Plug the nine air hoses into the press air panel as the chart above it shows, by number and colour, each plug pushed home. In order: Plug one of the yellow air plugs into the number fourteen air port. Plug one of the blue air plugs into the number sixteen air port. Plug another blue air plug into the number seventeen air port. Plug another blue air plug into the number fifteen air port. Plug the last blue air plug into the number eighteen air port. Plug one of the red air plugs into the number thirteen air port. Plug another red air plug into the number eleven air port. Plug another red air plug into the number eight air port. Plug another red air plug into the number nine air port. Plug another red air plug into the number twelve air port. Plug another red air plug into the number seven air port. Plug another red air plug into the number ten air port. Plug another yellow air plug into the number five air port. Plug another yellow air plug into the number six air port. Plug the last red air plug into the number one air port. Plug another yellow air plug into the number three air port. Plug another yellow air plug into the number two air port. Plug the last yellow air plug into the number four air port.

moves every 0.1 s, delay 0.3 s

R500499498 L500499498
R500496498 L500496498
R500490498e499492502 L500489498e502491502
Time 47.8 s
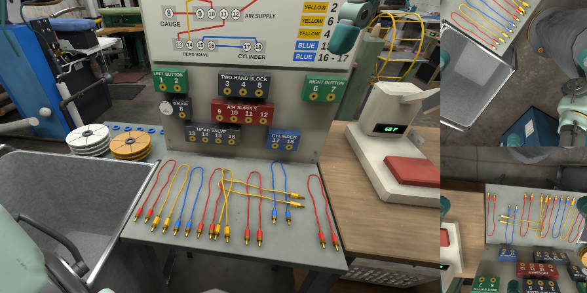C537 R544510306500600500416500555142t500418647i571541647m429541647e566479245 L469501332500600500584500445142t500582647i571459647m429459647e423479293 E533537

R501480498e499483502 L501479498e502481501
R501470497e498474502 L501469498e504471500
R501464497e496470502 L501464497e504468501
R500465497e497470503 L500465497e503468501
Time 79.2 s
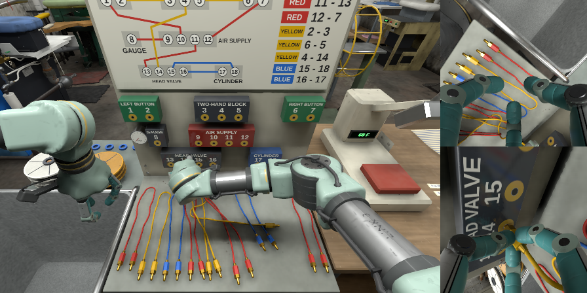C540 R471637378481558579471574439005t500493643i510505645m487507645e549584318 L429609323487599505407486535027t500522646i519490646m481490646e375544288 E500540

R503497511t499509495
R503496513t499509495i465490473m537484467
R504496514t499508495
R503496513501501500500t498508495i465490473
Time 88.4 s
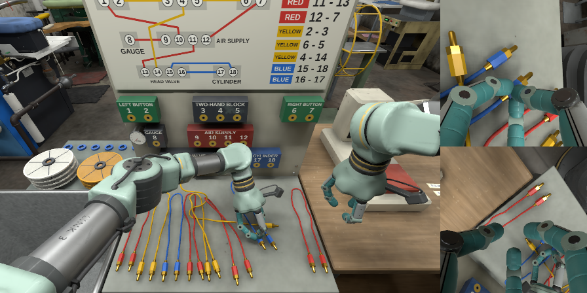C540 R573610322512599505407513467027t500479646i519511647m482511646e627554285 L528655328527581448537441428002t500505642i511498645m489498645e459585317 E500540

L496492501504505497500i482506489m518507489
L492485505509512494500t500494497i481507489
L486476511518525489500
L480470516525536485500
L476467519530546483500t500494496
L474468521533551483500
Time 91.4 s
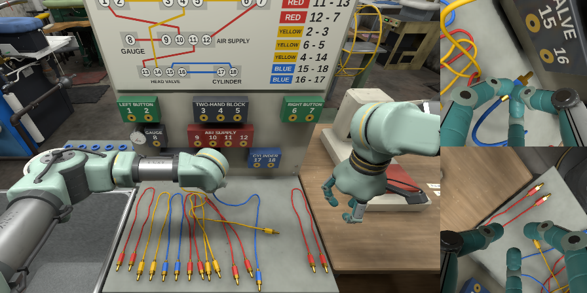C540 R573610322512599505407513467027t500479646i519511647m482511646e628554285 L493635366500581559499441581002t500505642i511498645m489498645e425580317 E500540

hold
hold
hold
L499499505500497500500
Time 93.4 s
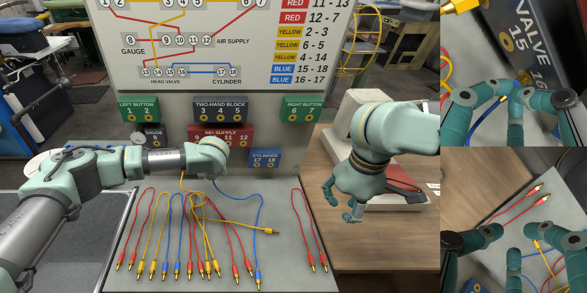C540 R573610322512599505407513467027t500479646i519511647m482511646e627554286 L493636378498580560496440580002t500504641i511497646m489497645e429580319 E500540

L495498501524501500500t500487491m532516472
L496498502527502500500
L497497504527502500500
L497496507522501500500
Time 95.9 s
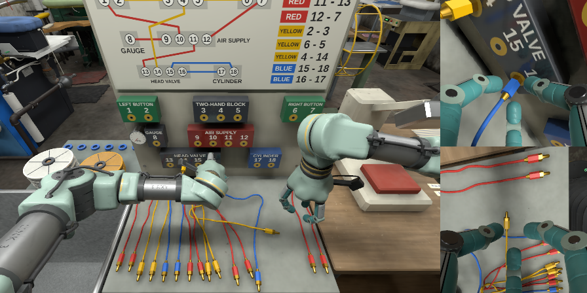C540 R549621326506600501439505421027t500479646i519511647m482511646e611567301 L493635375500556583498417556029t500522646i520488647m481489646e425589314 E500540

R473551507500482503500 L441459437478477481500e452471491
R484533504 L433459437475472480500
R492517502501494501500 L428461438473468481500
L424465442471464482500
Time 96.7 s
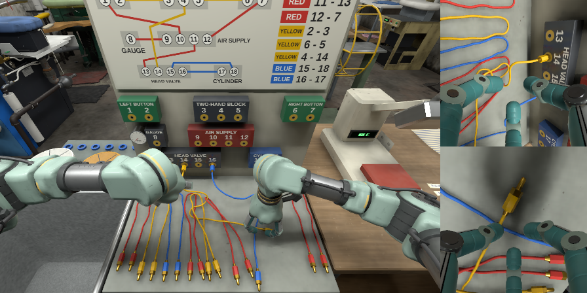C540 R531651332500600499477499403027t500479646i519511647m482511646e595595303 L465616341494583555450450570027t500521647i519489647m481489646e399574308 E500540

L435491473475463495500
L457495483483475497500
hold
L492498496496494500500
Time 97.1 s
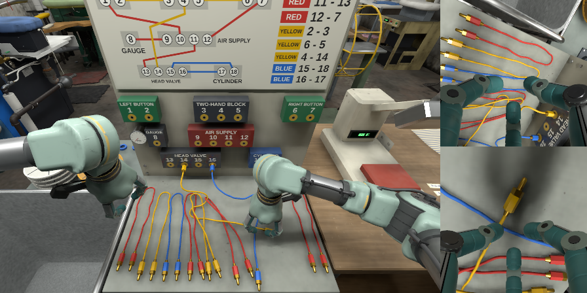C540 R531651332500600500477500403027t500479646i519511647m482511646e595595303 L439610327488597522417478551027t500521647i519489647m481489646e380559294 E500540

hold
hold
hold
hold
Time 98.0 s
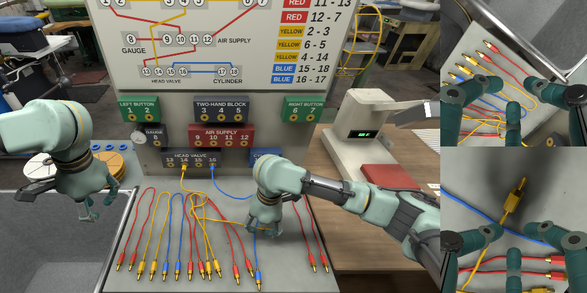C540 R531651332501600500477500403027t500479646i519511647m482511646e595595303 L428609322487599505407486534027t500521647i519489647m481489646e374555287 E500540

hold
hold
hold
R512503501500498501500t500496500i503502500m497502500
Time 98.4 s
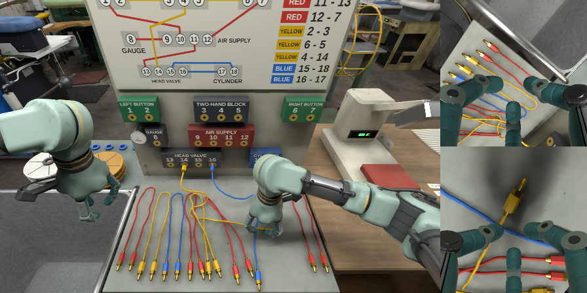C540 R532652332501600500477500403027t500479646i519511647m482511646e595595303 L429609323487599505407486534027t500521647i519489647m481489646e374555288 E500540

R523507502500497501500
R527513503500496501500
R522515502
R513516501501498500500m499500500
R506514499
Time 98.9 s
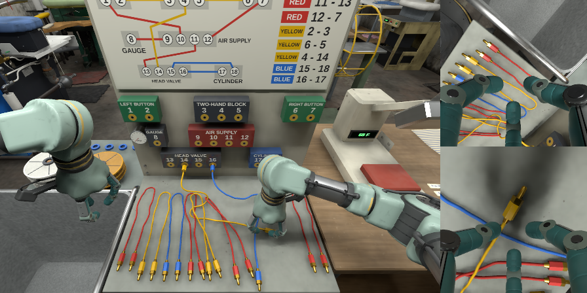C540 R535653332500600499479500402033t500475646i521512647m479512646e597596302 L429609323487599505407486534027t500521647i519489647m481489646e374555288 E500540

R502512499
R501510499
R500508499
R500505499
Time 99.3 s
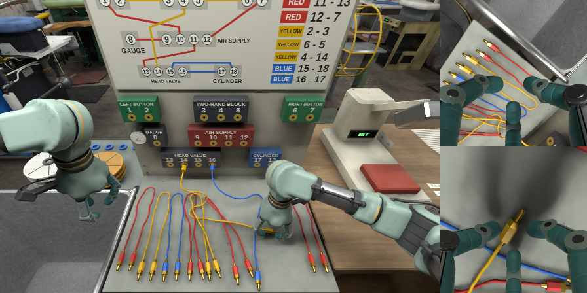C540 R539658333500600500481500402034t500475646i522512647m478513647e600599298 L429609323487599505407486534027t500521647i519489647m481489646e374555288 E500540

hold
hold
Rt500504500i496498500m504498500 L501499499
hold
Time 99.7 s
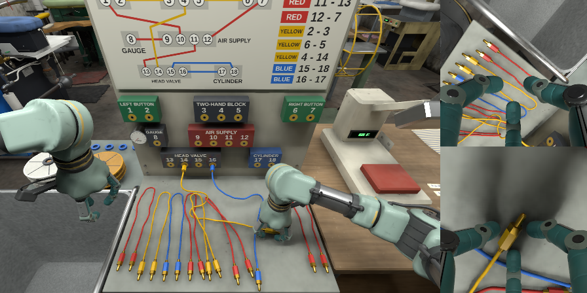C540 R539660333500600500481500402034t500475646i522512646m478513646e600601297 L429609323487599505407486534027t500521647i519489647m481489646e374555288 E500540

Rt500504500m504498500
Rt500504500i496498500m504498500
Rt500504500i496498500m504498500
Rt500504500m504498500
Rt500501500i500499500m500499500
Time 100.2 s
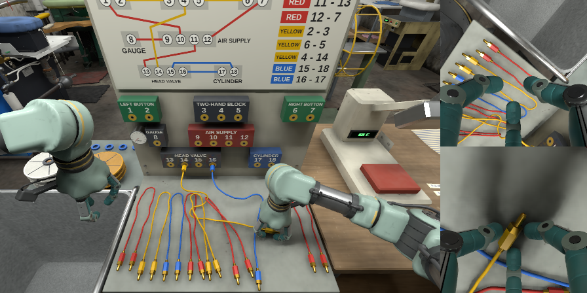C540 R539660333500600500481500402027t500479646i519511646m482511646e600601297 L429609323487599505407486534027t500521647i519489647m481489646e374555288 E500540

Rt500506497i494496496m507495496
Rt500511494i487492492m514491492
Rt500515492i483489490m518489489
Rt500514493i489492494m516489490
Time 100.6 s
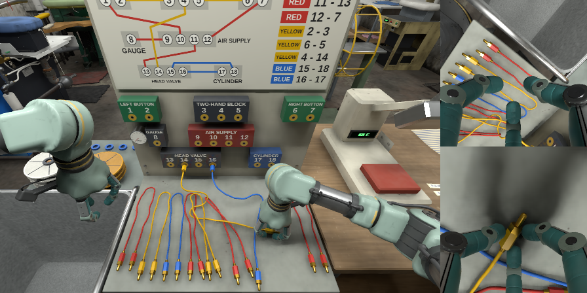C540 R539660333500600500481500402022t500481647i516510647m484510647e600601297 L429609323487599505407486534027t500521647i519489647m481489646e374555288 E500540

Ri491492495
Rm508492495
hold
hold
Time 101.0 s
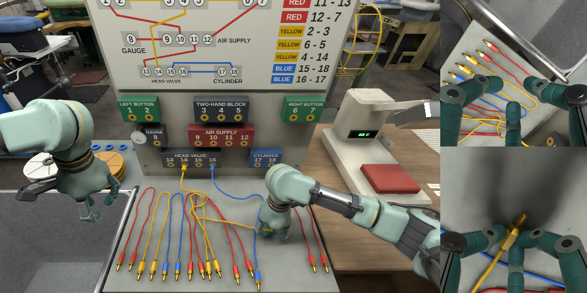C540 R539661333500600500481500402009t500483645i507507642m493508642e600601297 L429609323487599505407486534027t500521647i519489647m481489646e374555288 E500540

hold
hold
hold
R501495499
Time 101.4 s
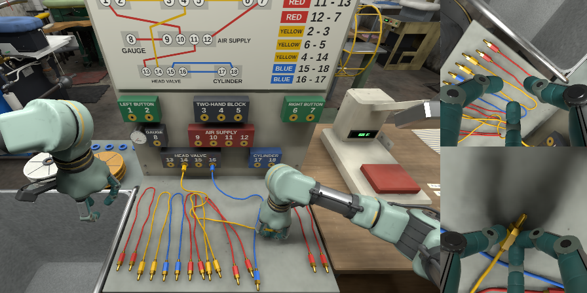C540 R539661333500600500481500402008t500483645i506507642m494507642e600601297 L429609323487599505407486534027t500521647i519489647m481489646e374555288 E500540

R500491498
R497485497500503500500
R491482496500507500500t500511496i495494497m505494497e495493508
R477482491500517500500t500506498i501497500m499496500
R462486487500527500500t500504499i503498501m497498501
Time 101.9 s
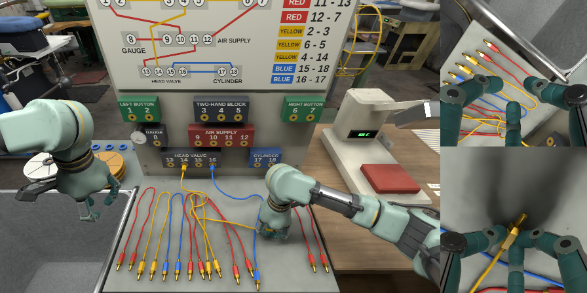C540 R539660333500600500481500402008t500483645i506507642m494507642e600601297 L429609323487599505407486534027t500521647i519489647m481489646e374555288 E500540

R449491481500537500500
R442494479500543500500
R438496477500546500500t500506498i500497500m500497500
R437497477500546501500e448498521
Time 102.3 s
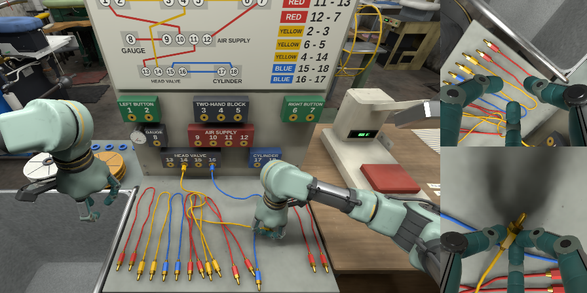C540 R534655331500600500468500405009t500483646i507507643m493508643e597598300 L429609323487599505407486534027t500521647i519489647m481489646e374555288 E500540

R441499479500544501500e448501517 Le501505502
R447502481499540501500
R461508485500530501500
R475512490500520501500
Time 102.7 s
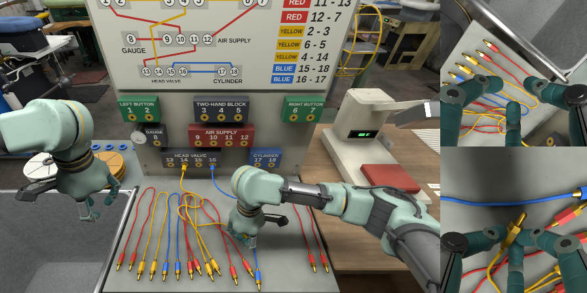C540 R516654325500600500430500429010t500483646i508507644m492508644e584596308 L429609323487599505407486534027t500521647i519489647m481489646e374555288 E500540

R488515494
R496513497
R499509498
R500504499500500500500
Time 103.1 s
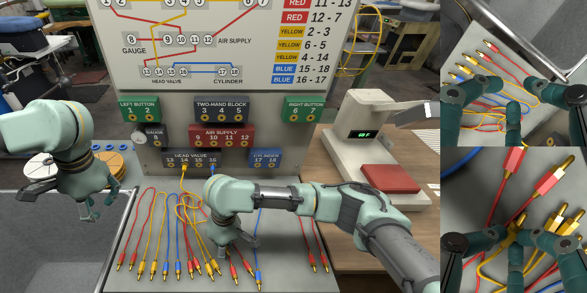C540 R502656320500600500409500459010t500483646i508508644m492508644e572598311 L429609323487599505407486534027t500521647i519489647m481489646e375556288 E500540

R500501499
hold
hold
R501500499
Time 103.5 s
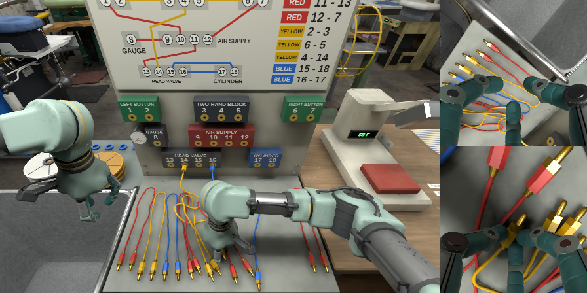C540 R500660320499600500407499462010t500483646i508508644m492507644e570600310 L429609323487599505407486534027t500521647i519489647m481489646e374556288 E500540

hold
R501499499
hold
hold
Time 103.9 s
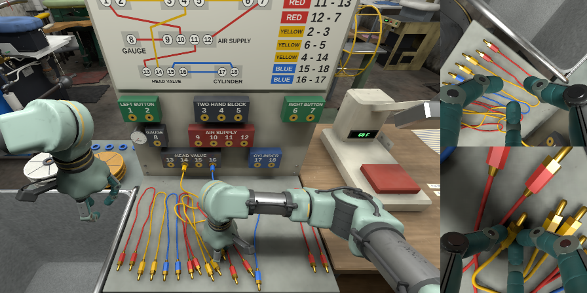C540 R500660320500600500407500462010t500483646i508508644m492507644e570600310 L429609323487599505407486534027t500521647i519489647m481489646e374556288 E500540

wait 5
Rt500506498i499497499
Rt500502499i503499500m497499500
Rt500496500i509502502m491502502
Rt500493500i512504502m488504502
R501499499t500493500i511504502m489505502
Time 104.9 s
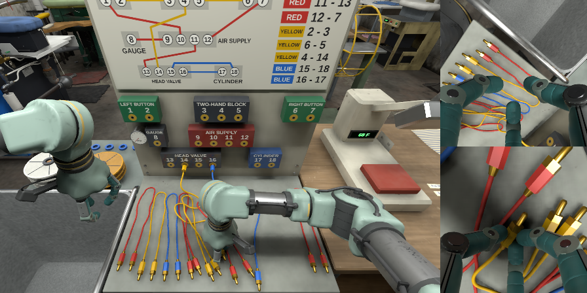C540 R500660320500600500408500462010t500484646i508508644m492507644e570600310 L429609323487599505407486534027t500521647i519489647m481489646e374556288 E500540

Rt500494500i508503501m494503501
Rt500496501i503501501
Rt500497501
R501497499i499500500
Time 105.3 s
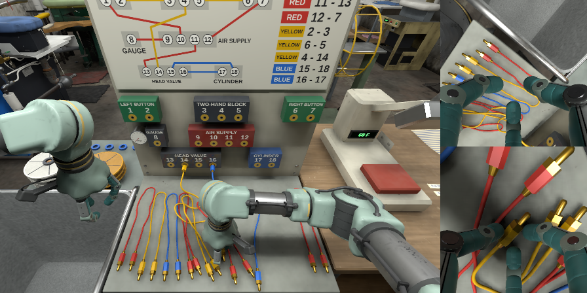C540 R500660320500600500408500462027t500478646i518511646m482511646e570600310 L429609323487599505407486534027t500521647i519489647m481489646e374556288 E500540

R501493499
R501486499
R501475499t500501500
R501468499t500502500
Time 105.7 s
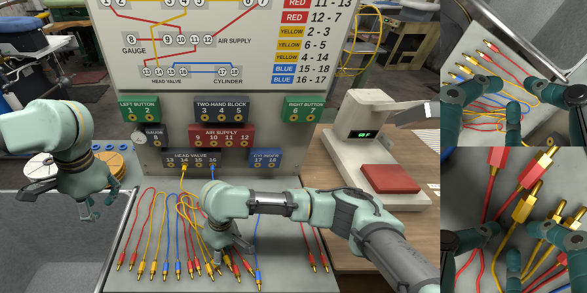C540 R500660320500600500408500462033t500475646i522512647m479512647e570600310 L429609323487599505407486534027t500521647i519489647m481489646e374556288 E500540

R501472499
hold
hold
hold
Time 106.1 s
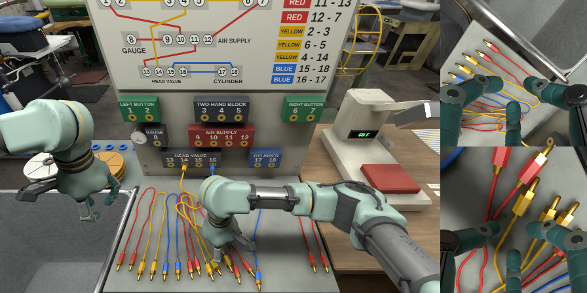C540 R500654320499600500408500462033t500475647i521512647m479512647e571596312 L429609323487599505407486534027t500521647i519489647m481489646e374556288 E500540

hold
R502498498500502500500t500501500i499499500m501500500
R505494497498509498500t500503499i496498499m503498499
R510489495495519497500t500508497i490494496m509495496
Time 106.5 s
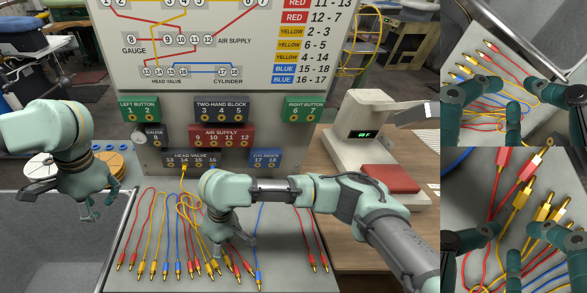C540 R500650320500600500408500462032t500476647i521512647m479512647e571592314 L429609323487599505407486534027t500521647i519489647m481489646e374556288 E500540

R517483492491533494500t500503499i497498499m503498499
R524481489489545491500t500506498i493496497m507496497e510469509
R528482487487553487500t500497502i504502502m496502502e511466509
R530486486487557485500e511468507
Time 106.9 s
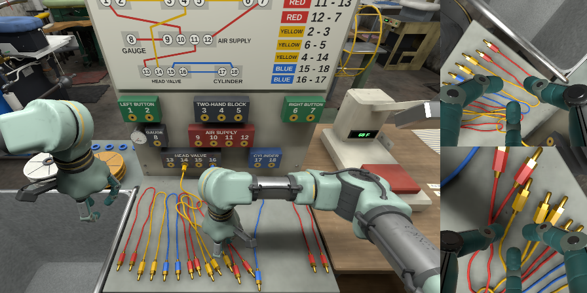C540 R502649319501600497404501472020t500481645i515509645m485509645e571591314 L429609323487599505407486534027t500521647i519489647m481489646e374556288 E500540

R530494486488558482500e509471506
R531501486489557479500e508477504
R531509486491556477500e507484502
R530515487491554475500
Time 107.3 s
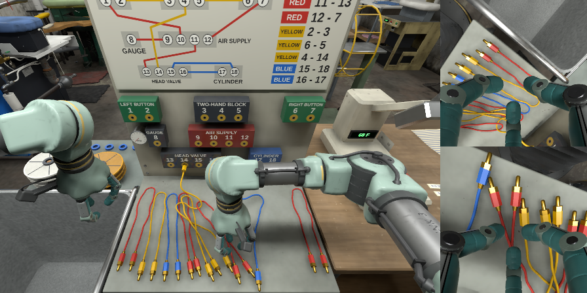C540 R510644315508598482404513524024t500479647i517510646m483510646e574581317 L429609323487599505407486534027t500521647i519489647m481489646e374556288 E500540

R526517488493547477500
R521516491495538480500
R514511493497524487500
R508506496
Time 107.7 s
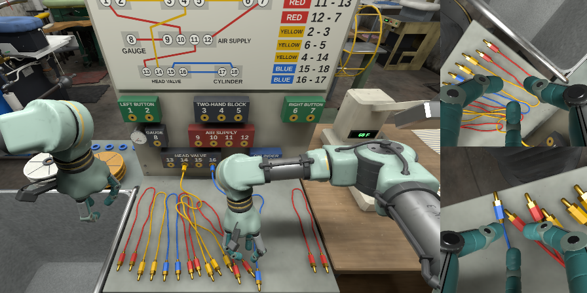C540 R518646311515593467433534566026t500479647i518510646m481511646e577574318 L429609322487599505407486534027t500521647i519489647m481489646e374556288 E500540

hold
hold
hold
R501499499500500500500
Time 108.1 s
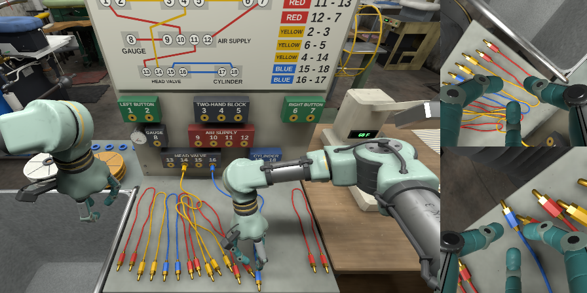C540 R523650308518588457466547581026t500479647i518510646m481511646e577574318 L429609322487599505407486534027t500521647i519489647m481489646e374556288 E500540

hold
R503502495497501499500
R508507486492501497500
R510513481489501495500
R510517482489501495500
R507518487
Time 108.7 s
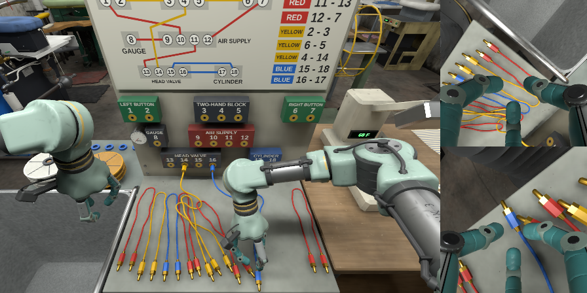C540 R524651308518588455467548581026t500479647i518510646m481511646e577574318 L429609322487599505407486534027t500521647i519489647m481489646e374556288 E500540

R504517493
R502515496
R501512498499500500500
R501508499
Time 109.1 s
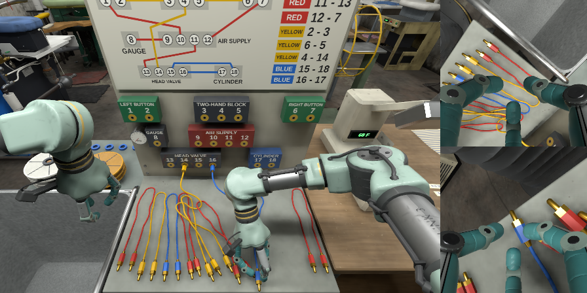C540 R526656303522582446470558576026t500479647i518510646m481511646e576578318 L429609322487599505407486534027t500521647i519489647m481489646e374556288 E500540

R501505499
R501503499i500501500
hold
Ri500503501m501502501
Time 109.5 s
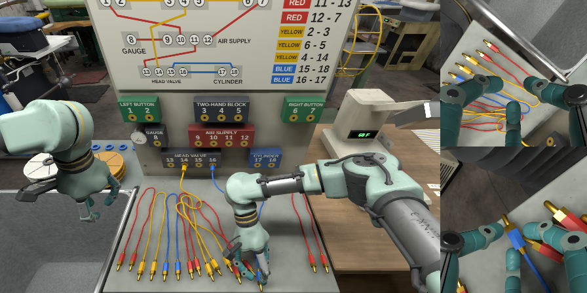C540 R526659303522581445470559575027t500479647i519510647m481510646e575581317 L429609322487599505407486534027t500521647i519489647m481489646e374556288 E500540

Ri500504501m501503501
Rt500506500i496501501m500503501
Ri496500501m499503501
Rt500506500i500503501
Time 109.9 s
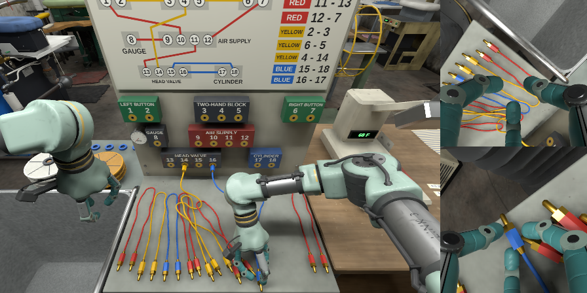C540 R526660303522581445470559575026t500479647i519508646m481508646e575581317 L429609323487599505407486534027t500521647i519489647m481489646e374556288 E500540

Rt500506500
Rt500506500
Rt500503498i496500499m503501499
Rt500505497i491497497m508498498
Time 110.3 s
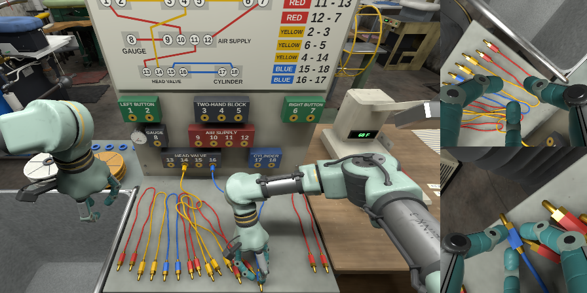C540 R526660303522581445470559575020t500485647i517507646m481508646e575581317 L429609323487599505407486534027t500521647i519489647m481489646e374556288 E500540

hold
Rt500505498
Rt500505498i497499499
R501498498
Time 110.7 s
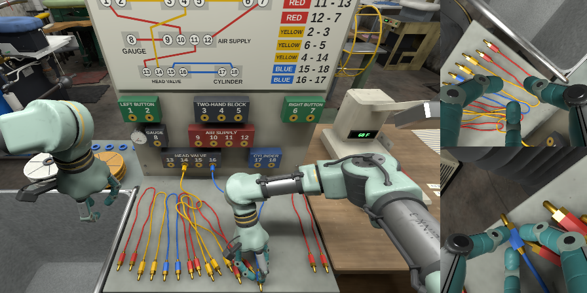C540 R526660303522581445470559575014t500488646i513506645m483508645e574581317 L429609323487599505407486534027t500521647i519489647m481489646e374556288 E500540

R501494498
R501488498
R501483499i496498499m505498498
R501482499t500502499i495498498
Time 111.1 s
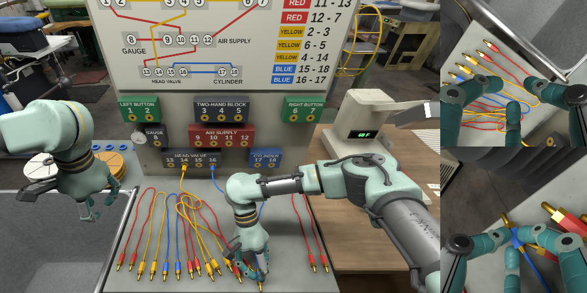C540 R526660303522581445471559575013t500488646i512506645m484507645e574581317 L429609323487599505407486534027t500521647i519489647m481489646e374556288 E500540

Rt500503499i494498497m505498498
R501492499t500503499i494497497m506498498
Rt500503498i493497496m507498497
Rt500504499i491496496m508497497
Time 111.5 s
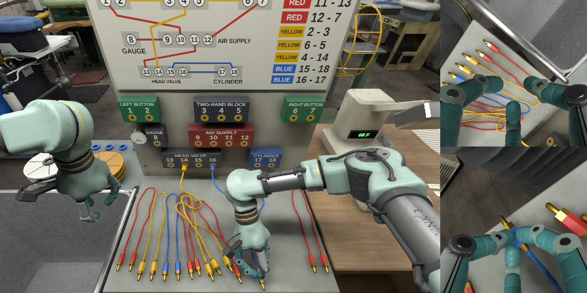C540 R526656303522581445470559575006t500493644i511505645m487506644e575578317 L429609322487599505407486534027t500521647i519489647m481489646e374556288 E500540

Rt500504498i490496495m508497496
R501497500501498501500t500504498i489495494m509496495
R502492502502493505500t500505497i488495493m510496494
R503484505504485511500t500505497i487494493m511495494
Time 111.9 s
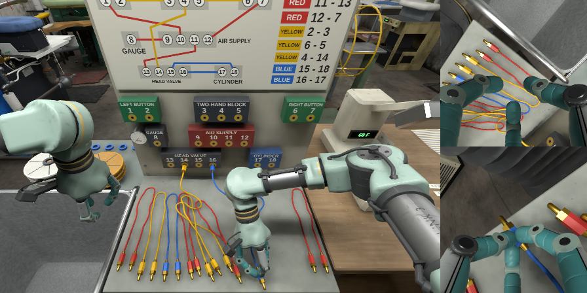C540 R526654303522581445470559575004t500495644i511505645m488505644e575577318 L429609322487599505407486534027t500521647i519489647m481489646e374556288 E500540

R504477510506473519500t500506497i486494492m512495493
R505472515509461525500t500506496i485493491m513494492
R506470521512450528500t500507496i484493490m514494492
R507470525514443529500t500508495i483492489m515493491e531502489
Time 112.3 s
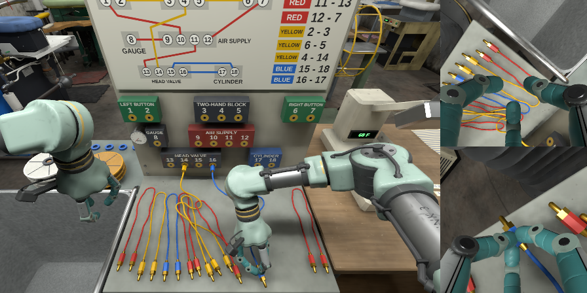C540 R527653303522582448464557574003t500496643i511504645m488505644e577576318 L429609322487599505407486534027t500521647i519489647m481489646e374556288 E500540

R507472529516439526500m516493491
R507475532517436523500
R507477535519435518500
R508480537520434514500
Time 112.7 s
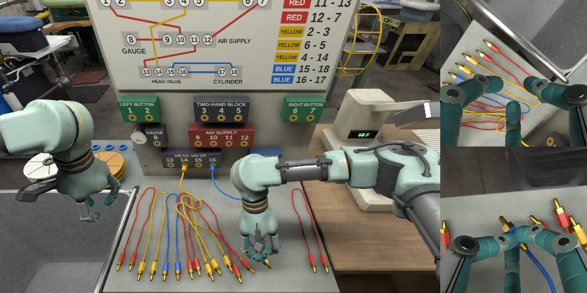C540 R528644311516594469416529546002t500497643i511504645m488505644e585573316 L429609322487599505407486534027t500521647i519489647m481489646e374556288 E500540

R508482539521435509500e520524483
R508485541522435504500e518529482
R507488544524435499500
R508491547526436495500
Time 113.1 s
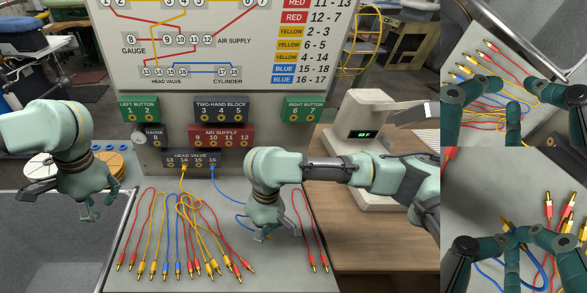C540 R530637323508600497401507484002t500497642i511504645m488505645e593577312 L429609323487599505407486534027t500521647i519489647m481489646e374556288 E500540

R507494548527438491500
R507496549527440488500
R507499551528443484500
R507501553528447482500
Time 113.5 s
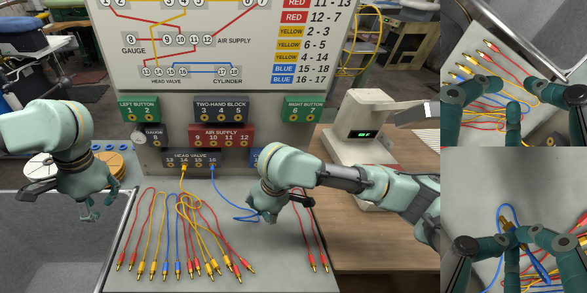C540 R531634337499597525433518428002t500497642i511504645m488505645e598585306 L429609323487599505407486534027t500521647i519489647m481489646e374556288 E500540

R506503552525455482500
R505505550521465485500
R503506542514477490500
R502506534509487494500
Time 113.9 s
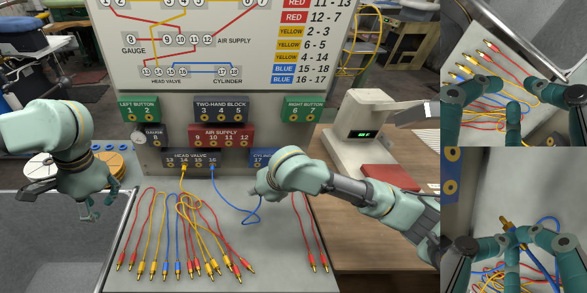C540 R533634354492587548487547413002t500497642i511504645m488505645e601595300 L429609323487599505407486534027t500521647i519489647m481489646e374556288 E500540

R500504521
R500502511
hold
hold
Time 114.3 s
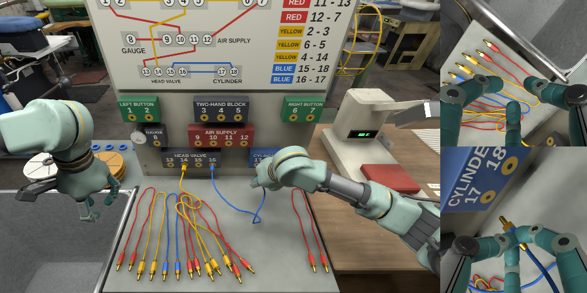C540 R534635367488580558515559421002t500497642i511504645m488505645e602597298 L429609323487599505407486534027t500521647i519489647m481489646e374556288 E500540

hold
R500499499504505501500
R500499500507510501500
R500499503508511500500
R500499506507509500500
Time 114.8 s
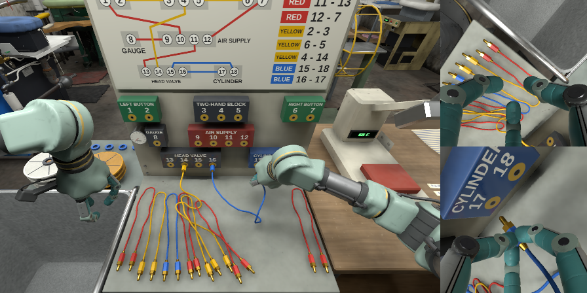C540 R534636370488580559516560422002t500497642i511504645m488505645e601597298 L429609322487599505407486534027t500521647i519489647m481489646e374556288 E500540

R500498510
R501499512
R501498514
R501498515
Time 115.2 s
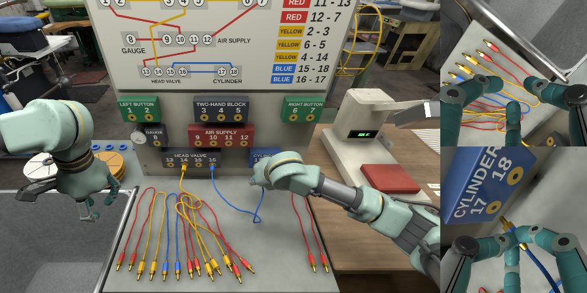C540 R534636371493575565509566425002t500497642i511504645m488505645e599600298 L429609323487599505407486534027t500521647i519489647m481489646e374556288 E500540

R501497514
R501497512
hold
hold
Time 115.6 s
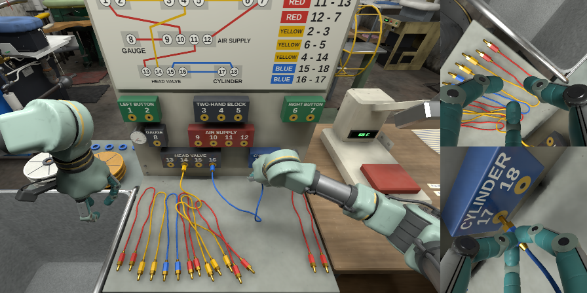C540 R534636375495574567507567426002t500497642i511504645m488505645e597600299 L429609323487599505407486534027t500521647i519489647m481489646e374556288 E500540

hold
R501499503
Rm516493490
Rt500505497
